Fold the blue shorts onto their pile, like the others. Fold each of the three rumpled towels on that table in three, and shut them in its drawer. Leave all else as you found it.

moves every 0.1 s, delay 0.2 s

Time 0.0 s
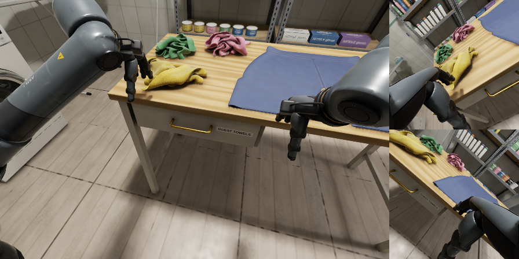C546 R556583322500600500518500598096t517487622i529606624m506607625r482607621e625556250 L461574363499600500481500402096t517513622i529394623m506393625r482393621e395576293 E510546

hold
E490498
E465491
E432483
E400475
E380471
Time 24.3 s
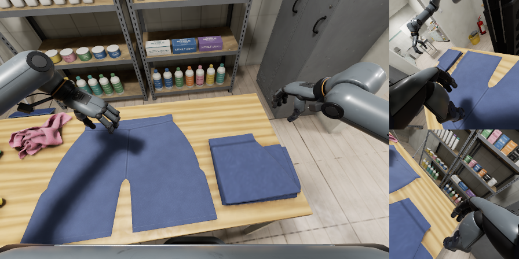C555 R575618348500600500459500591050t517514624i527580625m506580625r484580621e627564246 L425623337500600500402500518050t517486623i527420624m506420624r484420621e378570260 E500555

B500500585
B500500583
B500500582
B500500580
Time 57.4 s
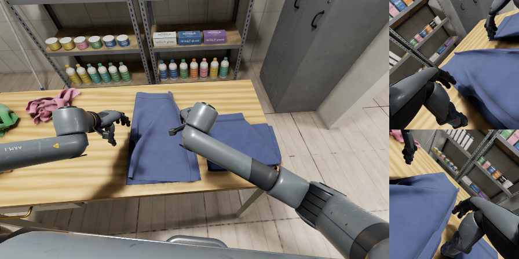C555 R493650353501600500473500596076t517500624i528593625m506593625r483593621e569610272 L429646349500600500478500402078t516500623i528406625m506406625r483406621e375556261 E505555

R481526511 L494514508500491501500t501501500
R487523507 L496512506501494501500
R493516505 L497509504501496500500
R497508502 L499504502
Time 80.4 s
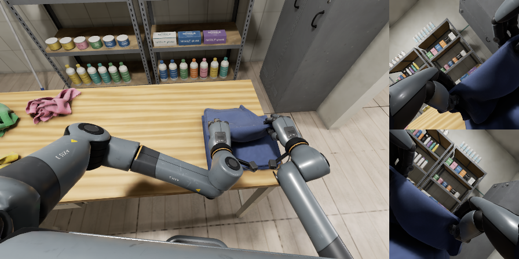C555 R570643348496582557489443582003t518542621i525562625m506562624r487556621e584617212 L523642344496583556502556417002t518456621i525437624m506438625r486442622e438594301 E505555

R502519482507500501500 L500519482508500501500
R502518484507500501500 L500518483507500501500
R502516486506501500500 L500516486506500500500
R502513489505501500500 L500512489505500500500
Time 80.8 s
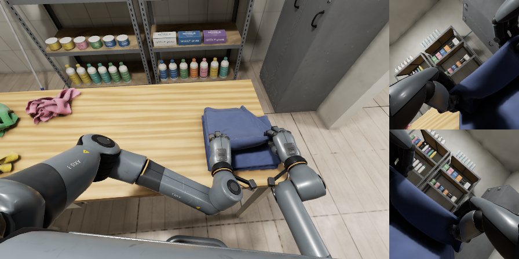C555 R571652340495575566489434574003t518543621i525562625m506562624r487556621e575617204 L524650336495575566502566425002t518456621i525437624m506438625r486442622e443600297 E505555

R501510492503500500500 L499508492503500501500
R501505496 L499505495e504500499
R501502498
hold
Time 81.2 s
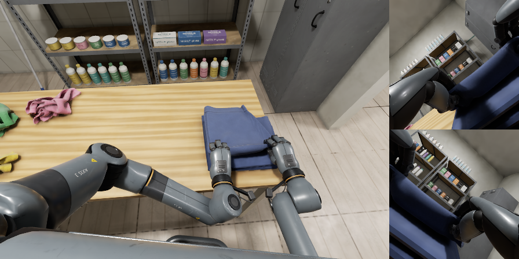C555 R571656336495570571490428569003t518543621i525562625m506562624r487556621e569618201 L524654332495570571502571430002t518456621i525437624m506438625r486442622e446604293 E505555

hold
R500501497501500500500 L498501498501500500500
R499502496502500501500 L498502496502500500500
R498504494503500501500 L497504494503500500500
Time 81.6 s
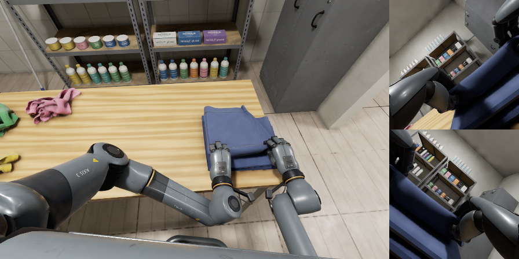C555 R571657335495569572490428569003t518543621i525562625m506562624r487556621e569618201 L524656332495570571502572430002t518456621i525437624m506438625r486442622e446603293 E505555

R496504492504500500500 L496505492504500500500e499508491
R496505490504500500500 L496505490505500501500e499511488
R497506489505500501500 L497506490505500501500e500511488
R498507490506500501500 L498507489505500501500e502510488
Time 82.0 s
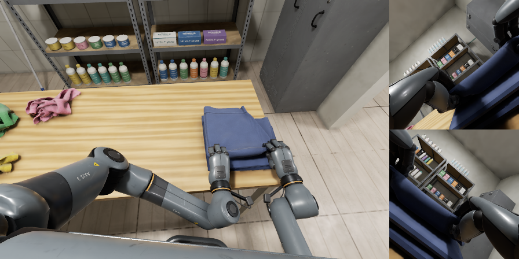C555 R570659333494566575490425565003t518543621i525562625m506562624r487556621e566618200 L523657329495566575502575434002t518456621i525437624m506438625r486442622e446605291 E505555

R499508490505500501500 L499507489506500501500e503510487
R500507490505500500500 L500506490506500500500e504509487
R500506491505500500500 L501506490505500500500e503508487
R500505493504500501500 L500505492503500500500e502507489
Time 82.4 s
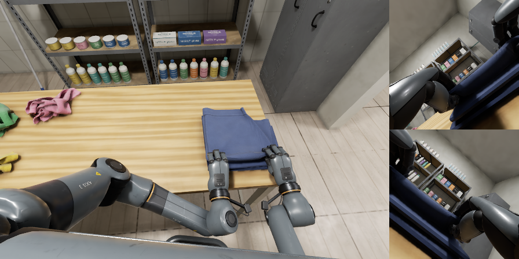C555 R569661329494560580491420559003t518543621i525562625m506562624r487556621e563617198 L522659326494560580501580440002t518456621i525437624m506438625r486442622e447609286 E505555

R501504495 L500504495502500500500e500506491
R501502497501500500500
hold
L500501498
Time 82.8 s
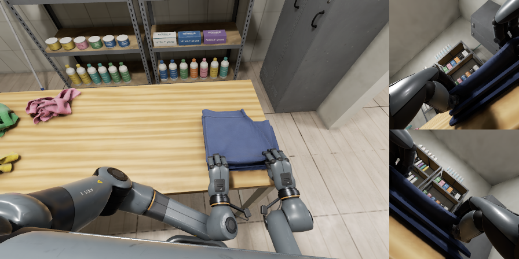C555 R569662327493556582491417556003t518543621i525562625m506562624r487556621e562617198 L522660324494556583501583444002t518456621i525437624m506438625r486442622e448612282 E505555

hold
Rt502519491i499483494 Lt502482492i499516495
R500500498t501515494i499485495m500493498 L500500498t501485493i499514495m500508497
Rt501513495i499486496m500494498 L500499497500501500500t501486494i499513496m500507497e497503495
R500500498t500508497i499489496m500495498r500501500 L501499497t500492497i499511497m500506498e496504493
R500499497t499498500i500495498m500498499r500504500 L501499497t499504501i500504499m500502499r500497499e497504494
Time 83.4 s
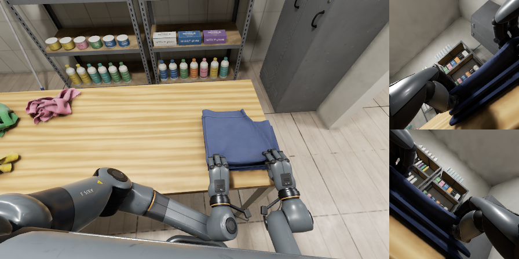C555 R569662327494556583491417555003t518543621i525562625m506562625r487556621e562617198 L522660323494556583501583444002t518456621i525437625m506438625r486442622e448612281 E505555

R500499497t499490501i500500499m500501499r499506500 L501498497t499512502i500500499m500499500r500495499e497503495
R500499498t499490502i500501500m500501500 Lt499512502i500499500e497503495
R500499499t499491501 Lt499511501i500498500
Rt499493501i500501500m500501500r500502500 Lt499510502
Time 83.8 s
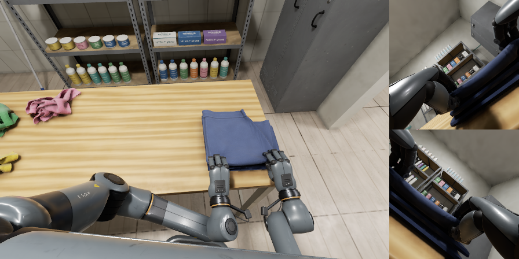C555 R569662326494556583491417555009t517536622i525562625m506562624r486560621e562617197 L523659323494556583501583444009t517463622i525438624m506437625r486439621e446614279 E505555

Rt499493501 Lt499510502r500499500
Rm500499500 Lt499510502
Rt500493501i500501500m500501500r500501500 Lt499511502r500499500
R500500500t500491501r500502500 L501501499t499513501i500498500m500498500r500497500
R500499499r500501500 L501500499500501501500i500499500m500500499r500499500e498502495
R500499499t500489501i500503500m500503500r500504500 L501500499t499517501i500496500m500496500r500496500e497503493
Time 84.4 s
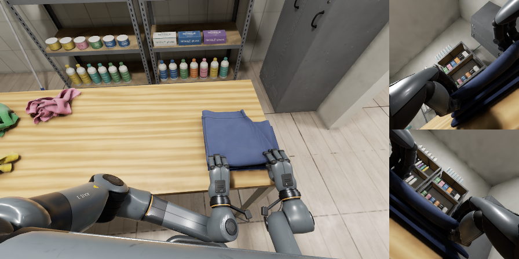C555 R569661326494556583491417555015t517532623i525564625m506563625r486563621e562617197 L523659323494556583501583444014t517467623i525436624m506436625r486437621e446614279 E505555

R500499498499501500500t499491501i500501500m500501500r500501500 L501500498t499514501i500499500m500499500r500499500e497504494
R500499498t499489501i500503500m500503500r500503500 L501500497t499518501i500496500m500496500r500496500e498504494
R500499498i500502500 L501500497m500497500e498504493
R500500497m500502500 L501501495t499516501e498504492
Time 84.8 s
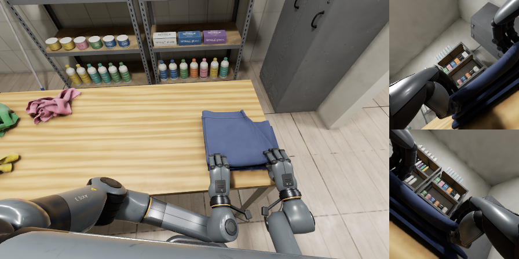C555 R569660326494556583491417555023t517527623i525566625m506566625r486566621e562616196 L523658322494556583500583444022t517472623i525434625m506434625r486433621e445615277 E505555

R501500494 L501501493e498504492
R501500492t500494501 L501500491e499504491
R501500490t500496501 L501500490t499510501e499504490
R501499489t500497501 L502499489t500494500e499505489
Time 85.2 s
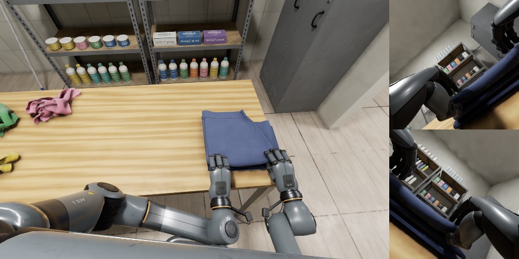C555 R570659324494556583491417556029t516522624i525568625m506568625r486568621e561616194 L523658320494556583500583444032t517479623i526431625m506431625r485431621e444617274 E505555

R502498487t500503500 L502498487t501488500e499505488
R502498485t500506499 L502498485t501488500e499505487
R503499484t500506499 L502498484e499506484
R502499489 L501499488e499505486
